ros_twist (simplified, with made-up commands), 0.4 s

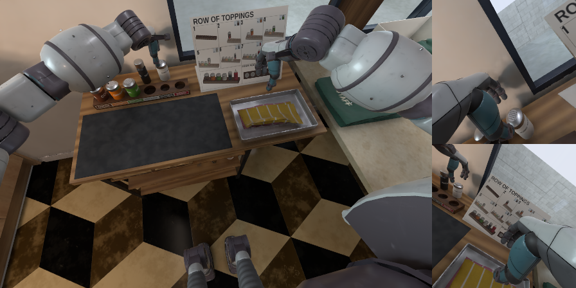R 627 -299 957, 0 -1 -100, 100 0 0, 63, tips 22 16 154, 34 100 155, 10 100 155. L 930 101 892, 18 0 -98, -98 -1 -18, 64, tips 21 -16 154, 34 -100 155, 9 -100 154. Base. Camera 176 -14 1422, 43 -9 -90, -21 -98 0

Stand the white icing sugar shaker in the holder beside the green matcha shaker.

right_twist: {linear: {x: 0.000, y: 0.000, z: 0.000}, angular: {x: 0.00, y: 0.00, z: 0.00}}
right_gripper: {position: 0.063}
right_thumb: {thumb_x: 0.000, thumb_y: 0.000, thumb_z: 0.000}
right_index: {index_x: 0.000, index_y: 0.000, index_z: 0.000}
right_middle: {middle_x: 0.000, middle_y: 0.000, middle_z: 0.000}
left_twist: {linear: {x: -0.002, y: -0.015, z: -0.090}, angular: {x: 0.00, y: 0.00, z: 0.00}}
left_gripper: {position: 0.064}
left_thumb: {thumb_x: 0.000, thumb_y: 0.000, thumb_z: 0.000}
left_index: {index_x: 0.000, index_y: 0.000, index_z: 0.000}
left_middle: {middle_x: 0.000, middle_y: 0.000, middle_z: 0.000}
cmd_vel: {linear: {x: 0.000, y: 0.000}, angular: {z: 0.000}}
